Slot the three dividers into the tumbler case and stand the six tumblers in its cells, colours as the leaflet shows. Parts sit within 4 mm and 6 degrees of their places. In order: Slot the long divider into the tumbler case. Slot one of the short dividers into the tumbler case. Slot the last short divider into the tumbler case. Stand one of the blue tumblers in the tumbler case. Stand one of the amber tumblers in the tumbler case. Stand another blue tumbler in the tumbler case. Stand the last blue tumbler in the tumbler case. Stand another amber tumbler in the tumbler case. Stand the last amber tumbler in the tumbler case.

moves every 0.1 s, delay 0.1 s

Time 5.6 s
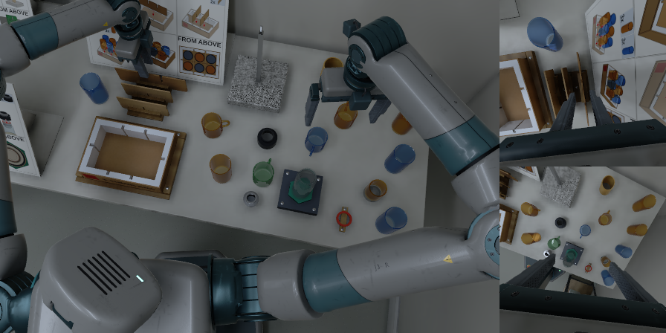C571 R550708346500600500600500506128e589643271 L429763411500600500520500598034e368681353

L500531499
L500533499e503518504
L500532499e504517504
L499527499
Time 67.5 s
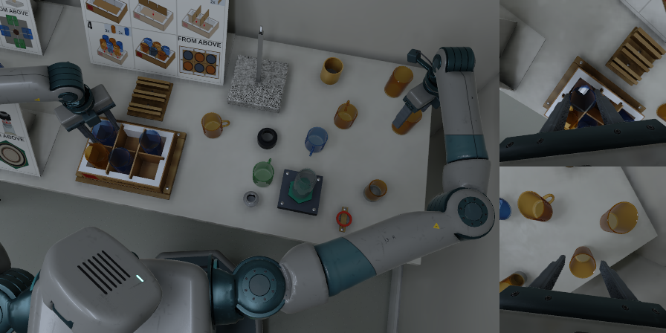C571 R614770378500600500583500555082e607709293 L403769364500600500583500555056e326677335

R499499499500500500460
R499498499500500500460
R499498499500500500460
R499498499500500500490
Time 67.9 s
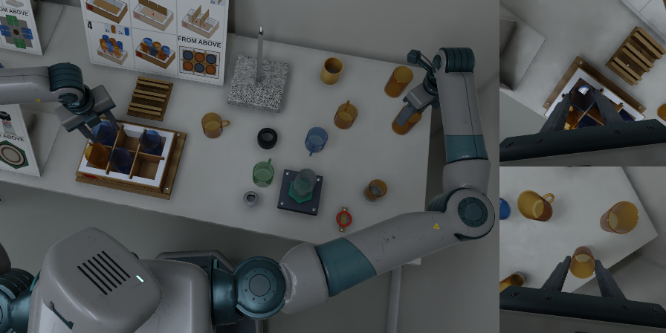C571 R614770378500600500583500555056e607709293 L403769364500600500583500555056e326677335

R499498499500500500490
R499498499500500500490
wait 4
L499500499500500500526
hold
hold
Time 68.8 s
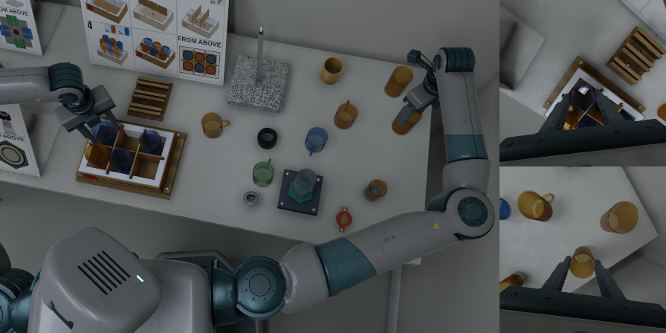C571 R614770378500600500583501555056e607709293 L403769364500600500583500555074e326677335

hold
R499492499 L500494499
R499480499 L500484499
R497464499e498489505 L499470498e500483493
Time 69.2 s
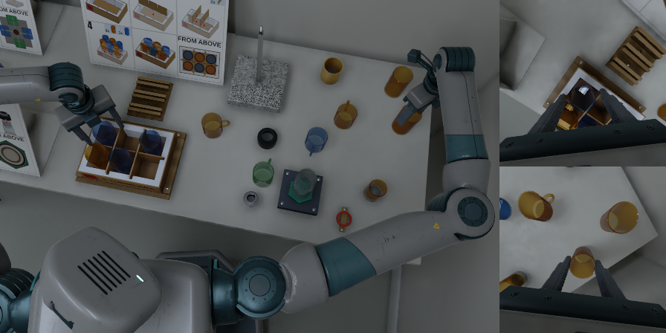C571 R614769378500600500583501555056e607709293 L403769364500600500583500555082e326677335

R493449499 L497458498e498477489
R484442498 L491451495e493475484
R474440497 L483449491e485478478
R462447497 L471455486e476484472
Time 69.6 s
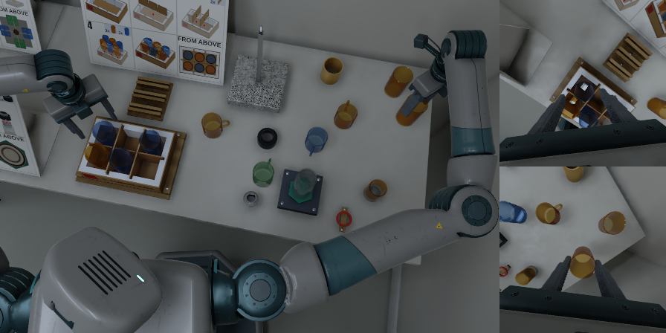C571 R611753378500600500583500555056e606704294 L401754363500600500583500555082e325670331

R451457496 L460465481e468491466
R442469496 L452477477
R436480495 L447489475
R433489495 L447497474
